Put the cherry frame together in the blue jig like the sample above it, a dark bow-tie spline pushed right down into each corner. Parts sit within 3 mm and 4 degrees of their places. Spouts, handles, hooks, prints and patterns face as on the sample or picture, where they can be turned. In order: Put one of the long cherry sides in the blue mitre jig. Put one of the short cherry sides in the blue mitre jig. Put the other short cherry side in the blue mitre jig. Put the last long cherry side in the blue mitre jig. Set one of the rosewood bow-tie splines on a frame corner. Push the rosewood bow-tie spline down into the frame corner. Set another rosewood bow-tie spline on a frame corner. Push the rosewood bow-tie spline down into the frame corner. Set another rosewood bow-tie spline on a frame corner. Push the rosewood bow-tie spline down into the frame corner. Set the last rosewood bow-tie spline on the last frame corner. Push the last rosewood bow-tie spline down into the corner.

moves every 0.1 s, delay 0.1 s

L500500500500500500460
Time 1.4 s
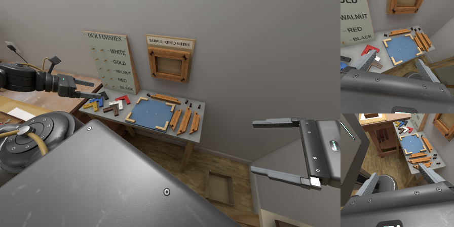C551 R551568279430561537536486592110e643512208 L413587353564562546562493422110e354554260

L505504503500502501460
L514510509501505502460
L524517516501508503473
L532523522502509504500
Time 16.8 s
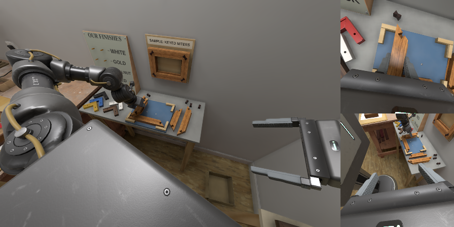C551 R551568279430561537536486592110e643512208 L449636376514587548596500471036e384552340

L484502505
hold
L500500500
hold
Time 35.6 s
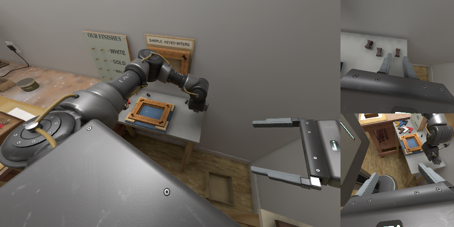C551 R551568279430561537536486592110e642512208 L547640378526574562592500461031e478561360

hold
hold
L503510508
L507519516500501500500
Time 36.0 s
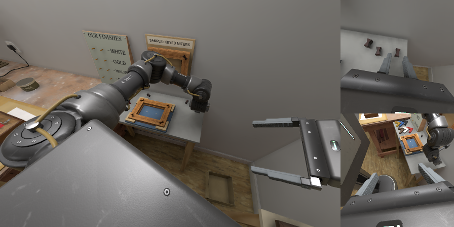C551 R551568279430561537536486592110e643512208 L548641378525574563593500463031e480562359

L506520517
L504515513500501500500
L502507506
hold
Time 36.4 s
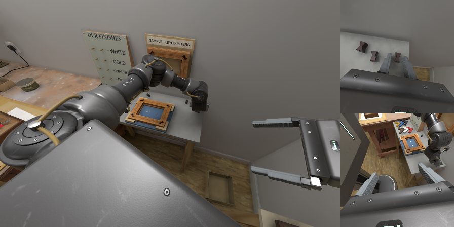C551 R551568279430561537536486592110e643512208 L550648384525574562593500462031e480566358

hold
L500500500501500500469
hold
L500500500500500500500
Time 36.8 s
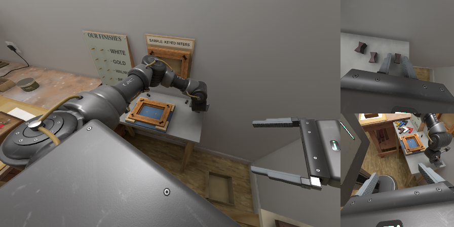C551 R551568279430561537536486592110e643512208 L550649385526574563592500462031e480566359

hold
hold
hold
L499498500
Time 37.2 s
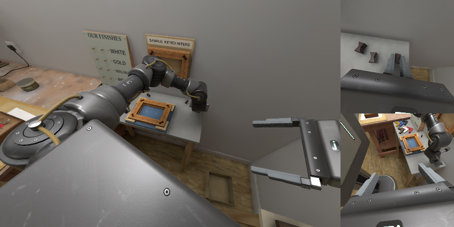C551 R551568279430561537536486592110e643512208 L551649385526574563592500462015e480566359

L499490500
L498480500500499500500
L491474499500494500500
L481475498500489500500e504485500
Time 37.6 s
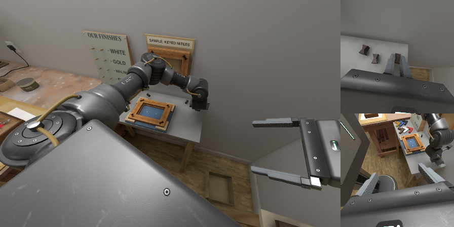C551 R551568279430561537536486592110e643512208 L550643385525574563593500463015e479564359

L470482497500485500500e507481499
L461489496500482501500e510478499
L456494496500481501500e509480498
L456497497500480501500e512477496
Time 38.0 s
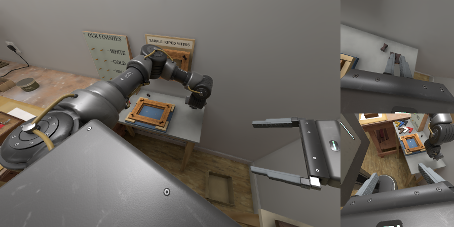C551 R551568279430561537536486592110e643512208 L536637383511574567599500484015e481557359

Re500501500 L455499497500480500500e514472495
L456499496500480500500e512472494
L455501496500480501500e508478495
L456500496500481501500e506482496
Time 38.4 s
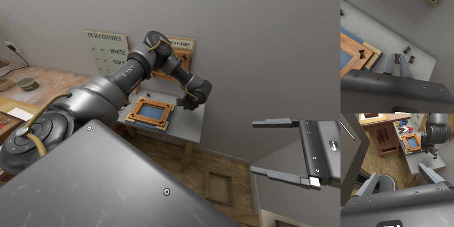C551 R551568279430561537536486592110e643512208 L518636382493574567599499512015e485546358

L455502496500480501500e504486497
L457503496499481501500e503487497
L464506497499482501500e504491497
L473507497500485500500e505495497
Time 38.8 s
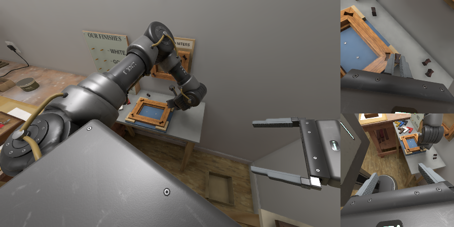C551 R551568279430561537536486592110e643512208 L500637380474574563593500538015e487540356

L485505498500491500500e504498498
L495502499
hold
hold
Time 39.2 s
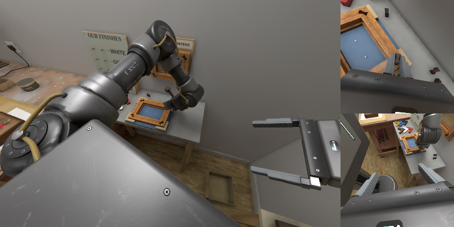C551 R551568279430561537536486592110e643512208 L495639380468574559588500548015e488539356

L500502500
L500504499500499500500
L500505499
L500505500
L500504500
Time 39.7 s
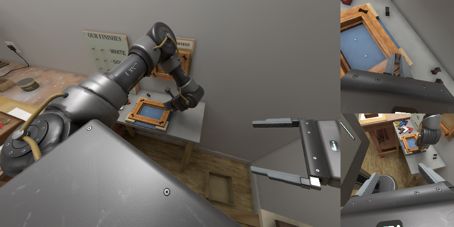C551 R551568279430561537536486592110e643512208 L495640379467574559587500548015e489540356

L500504500
hold
L499504500
hold
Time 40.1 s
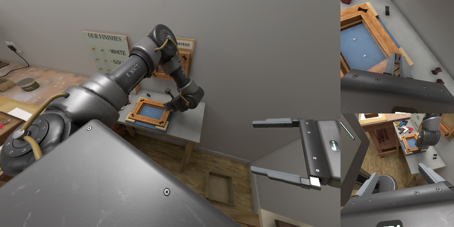C551 R551568279430561537536486592110e643512208 L495641380467573560587500548015e489541356

hold
L500500501500500500500
hold
hold
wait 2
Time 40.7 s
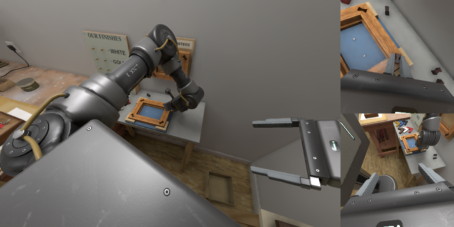C551 R551568279430561537536486592110e643512208 L495641380467573560587500548015e489541356

L500500500500500500511
hold
hold
hold
L499498500
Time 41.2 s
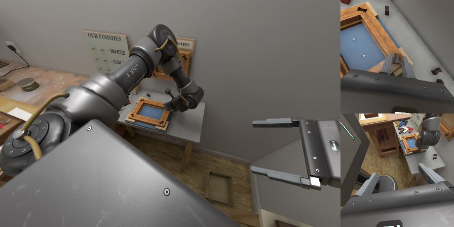C551 R551568279430561537536486592110e643512208 L495641380467573560587500548026e489541355

L499490500499500500500
L499484501e500481497
L498487502e502481496
L499494502e504489496
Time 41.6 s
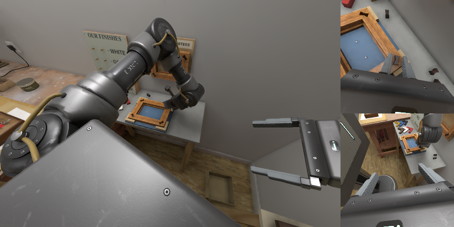C551 R551568279430561537536486592110e643512208 L495637380467574559588500548026e488537355

hold
L500500501
L499500500500500500474
hold
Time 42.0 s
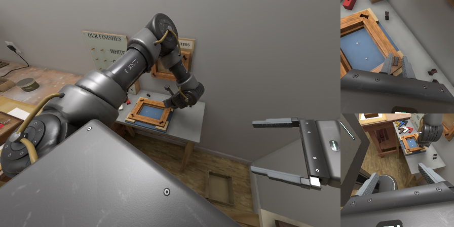C551 R551568279430561537536486592110e643512208 L494636380467574559588500548026e489534354

hold
hold
hold
hold
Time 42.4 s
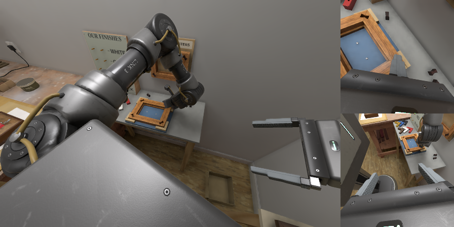C551 R551568279430561537536486592110e643512208 L494636380467574559588500548000e489534354

hold
L500502500
L500506500
L500510500
L500512500
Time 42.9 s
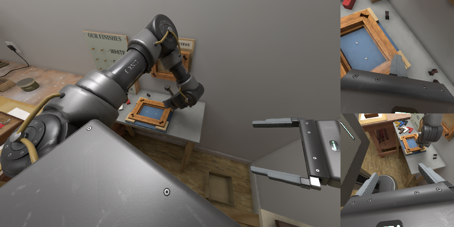C551 R551568279430561537536486592110e643512208 L494637380467574559587500548000e489535355

L500516500
L500518501
L500515501
hold
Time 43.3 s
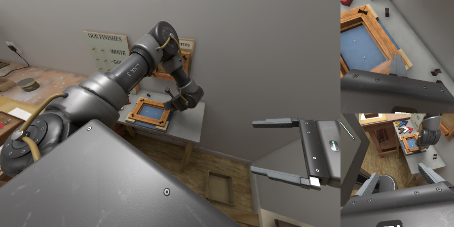C551 R551568279430561537536486592110e643512209 L494640381467573560587500548000e491539355

L499513500
hold
hold
L500506500
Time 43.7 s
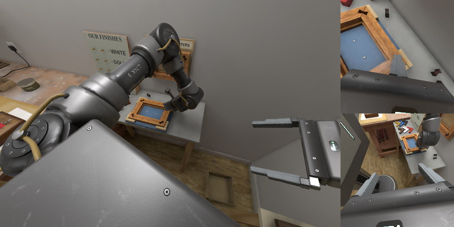C551 R551568279430561537536486592110e643512209 L494640381467572561587499548000e491540355

L500497500497500499528
L506492500498504499500
L514490501499510500500
L524493499499514500500
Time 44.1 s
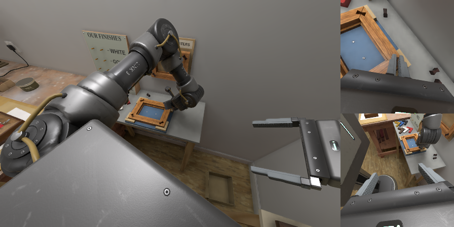C552 R551568279430561537536486592110e643512207 L496638380470573561589500545015e490537354

L532496499499517500500
L536499501500518500500e508495495
L537500502500519500500e505498497
L536501501500518499500e498504502
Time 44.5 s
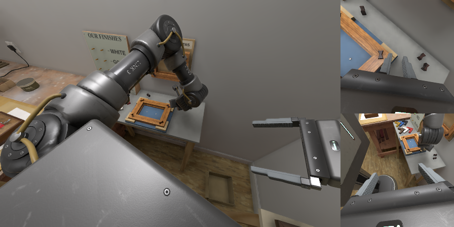C551 R551568279430561537536486592110e643512208 L509637381485574566598501522028e493535353

L536501501499518499500e492509506
L536502501499518500500e489513508
L536504501500519500500e485518510
L531508501500517499500e483519510
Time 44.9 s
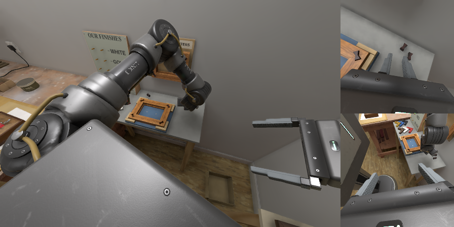C551 R551568279430561537536486592110e643512208 L525638381503574567600501495028e491538355

L524511501500515499500e483521510
L515509501500510499500e489515507
Le492507503
hold
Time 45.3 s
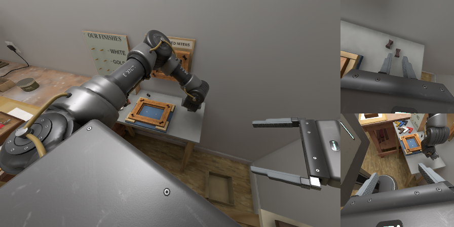C551 R551568279430561537536486592110e643512208 L534641382515574565597500477028e485546358

L500500499500501500500
L500500499
hold
L501507506e493511502
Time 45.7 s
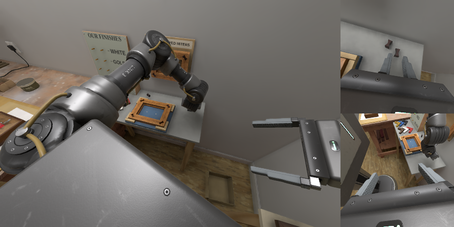C551 R551568279430561537536486592110e643512208 L534641382516574565597500476028e484546358

L503517514500502500500e487522507
L503521517e486525506
L503516514e488522504
L502510508e492516502
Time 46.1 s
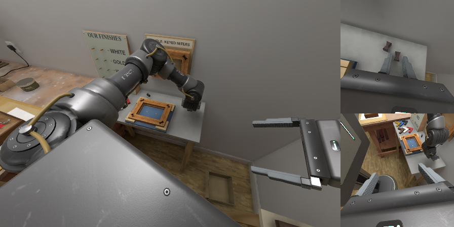C551 R551568279430561537536486592110e643512208 L535647387517574565597500475028e480553360

hold
L501500500
L500499500500500500472
hold
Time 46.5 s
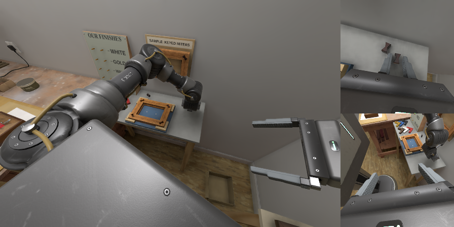C551 R551568279430561537536486592110e643512208 L536649388517574565597500475028e478557360

hold
hold
hold
L500492500
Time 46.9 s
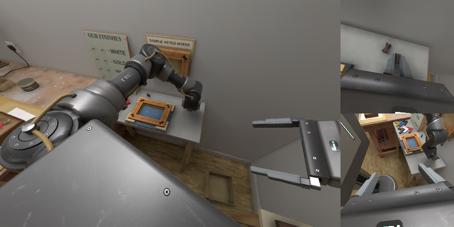C551 R551568279430561537536486592110e643512208 L536649388517574565597500475015e478557360

L500482500
L494475495500504500500
L485474487500509500500
L474479478500513500500
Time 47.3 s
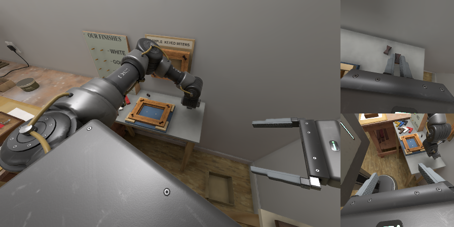C551 R551568279430561537536486592110e642512208 L534642387519574564596500471015e476552361

L466487472500516500500
L462494468500517500500e447493508
L462497468499517500500e439501505
L462499467499517500500e426516501
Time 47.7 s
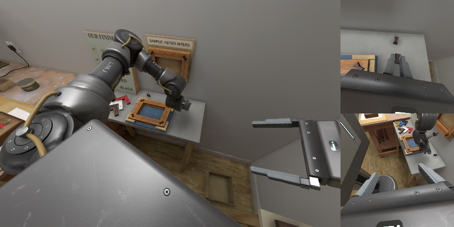C551 R551568279430561537536486592110e643512208 L520637375533574558587500450015e458547365

L461501467499517500500
L461500467500517500500
L460501467500518499500
L461501467500518499500
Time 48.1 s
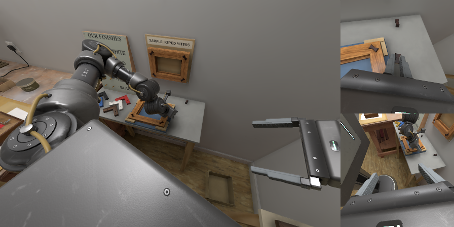C551 R551568279430561537536486592110e643512208 L504636361546575548572500430015e426554363

L462501468500517499500
L467504471500516500500
L474507478500515500500
L484506487500510500500
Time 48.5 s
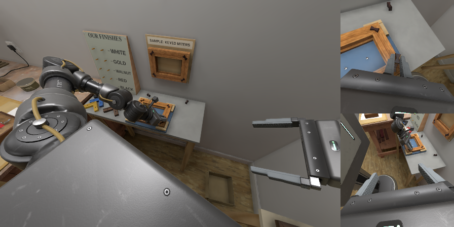C551 R551568279430561537536486592110e643512208 L489638348556575535553500415015e394562348

hold
hold
L500501501500500500500
L500501500
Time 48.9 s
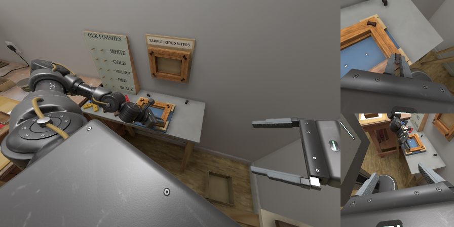C551 R551568279430561537536486592110e643512208 L486639346558575532548500412015e387562342

hold
L500502500
L500504500
L500505500
